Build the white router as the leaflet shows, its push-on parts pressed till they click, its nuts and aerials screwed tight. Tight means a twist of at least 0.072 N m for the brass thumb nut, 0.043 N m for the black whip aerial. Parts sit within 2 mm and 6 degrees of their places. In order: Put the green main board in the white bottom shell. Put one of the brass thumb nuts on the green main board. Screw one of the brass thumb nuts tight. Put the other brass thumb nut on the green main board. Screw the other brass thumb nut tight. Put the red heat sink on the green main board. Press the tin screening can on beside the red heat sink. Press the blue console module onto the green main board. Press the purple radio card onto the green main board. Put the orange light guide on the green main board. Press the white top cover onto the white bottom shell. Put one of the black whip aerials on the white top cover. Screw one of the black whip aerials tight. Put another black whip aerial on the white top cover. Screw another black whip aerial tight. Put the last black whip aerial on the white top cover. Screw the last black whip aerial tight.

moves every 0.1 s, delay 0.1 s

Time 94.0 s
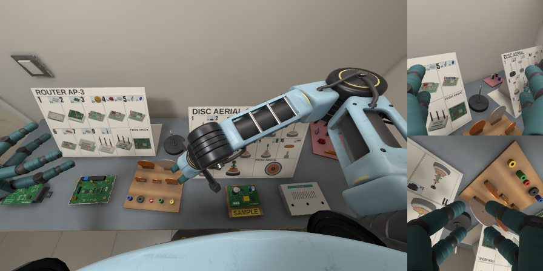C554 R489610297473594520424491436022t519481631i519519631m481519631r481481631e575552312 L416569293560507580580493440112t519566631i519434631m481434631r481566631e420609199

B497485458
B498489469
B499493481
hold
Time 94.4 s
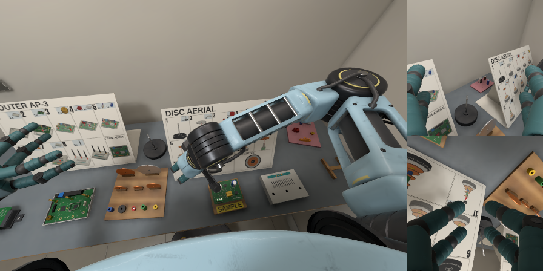C554 R488610298472594520424491436022t519481631i519519631m481519631r481481631e575552312 L416569294560507580580493440112t519566631i519434631m481434631r481566631e420610200

hold
hold
hold
hold
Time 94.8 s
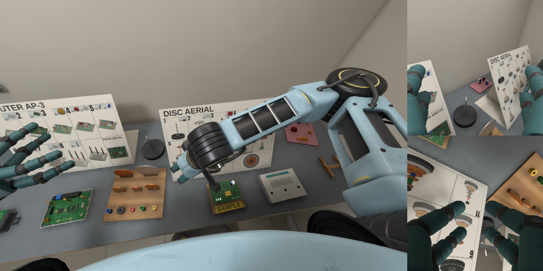C554 R489610298473594520423491436022t519481631i519519631m481519631r481481631e576552312 L416569294560507580580493440112t519566631i519434631m481434631r481566631e421610200

hold
hold
hold
R501497499
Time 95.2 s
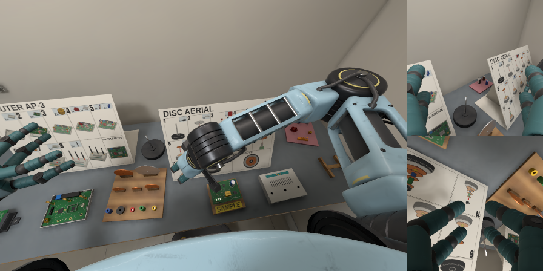C554 R489610298473594520423491436022t519481631i519519631m481519631r481481631e575552312 L416569294560507580580493440112t519566631i519434631m481434631r481566631e421610200

R501482499
R501464499
R501441499
R502425500
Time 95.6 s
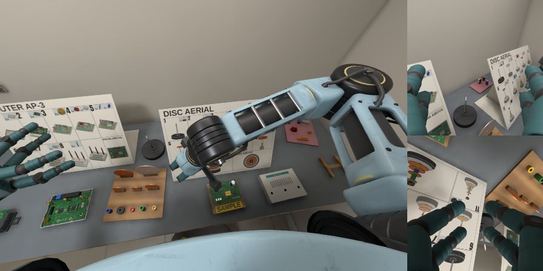C554 R489601298473594520423491436022t519481631i519519631m481519631r481481631e576548312 L416569294560507580580493440112t519566631i519434631m481434631r481566631e421610200

R510419503501497499500
R523422508502494497500
R544439517504489495500
R563459526505485493500
